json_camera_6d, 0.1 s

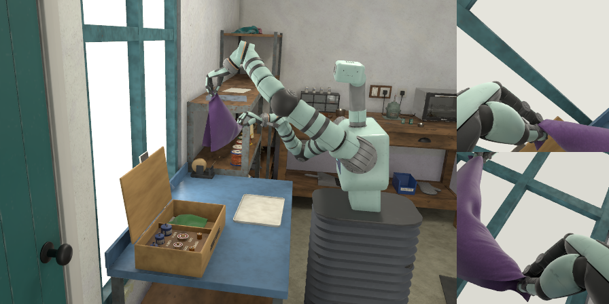R 46 -119 1814, -78 61 -14, -60 -79 -12, 0, tips 13 34 105, 18 42 105, 5 36 104. L -61 -228 1551, -17 93 32, 98 20 -8, 0, tips 12 -35 105, 19 -41 105, 2 -37 105. Base. Camera 758, 3 -96 -28
{"right": {"position": [0.046, -0.119, 1.814], "rotation": [0.184, 0.011, -0.983, -0.601, -0.790, -0.121], "gripper": 0.000, "thumb": [0.013, 0.034, 0.105], "index": [0.018, 0.042, 0.105], "middle": [0.005, 0.036, 0.104]}, "left": {"position": [-0.061, -0.228, 1.551], "rotation": [0.137, -0.296, 0.945, 0.976, 0.202, -0.078], "gripper": 0.000, "thumb": [0.012, -0.035, 0.105], "index": [0.019, -0.041, 0.105], "middle": [0.002, -0.037, 0.105]}, "base": [0.000, 0.000, 0.000]}

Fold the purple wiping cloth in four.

{"right": {"position": [0.046, -0.109, 1.809], "rotation": [0.154, -0.030, -0.988, -0.590, -0.804, -0.068], "gripper": 0.000, "thumb": [0.015, 0.056, 0.095], "index": [0.016, 0.027, 0.099], "middle": [0.004, 0.032, 0.102]}, "left": {"position": [-0.064, -0.241, 1.556], "rotation": [0.134, -0.229, 0.964, 0.969, 0.232, -0.080], "gripper": 0.000, "thumb": [0.015, -0.059, 0.095], "index": [0.015, -0.025, 0.098], "middle": [0.004, -0.030, 0.101]}, "base": [0.000, 0.000, 0.000]}
